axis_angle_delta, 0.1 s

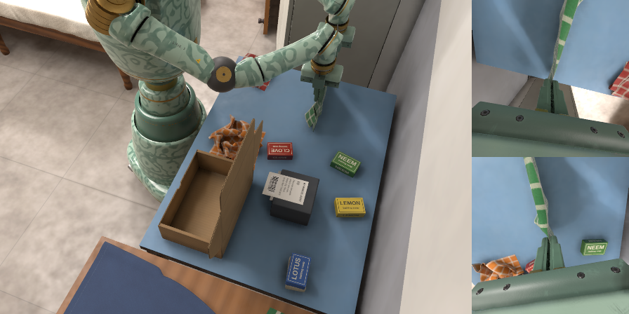R 587 -55 136, 9 -1 -100, 100 -1 9, 2. L 588 127 135, 9 0 -100, -100 1 -9, 2. Base. Camera 638 -946 1063, -19 53 -83, 94 34 0

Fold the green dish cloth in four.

right position: -1.2 0.0 -0.9; rotation: 0.02 -1.00 0.00 1.5; gripper: 0.3
left position: -1.4 0.0 -0.8; rotation: -0.24 -0.97 0.00 1.8; gripper: 0.3
base: 0.0 0.0 0.0
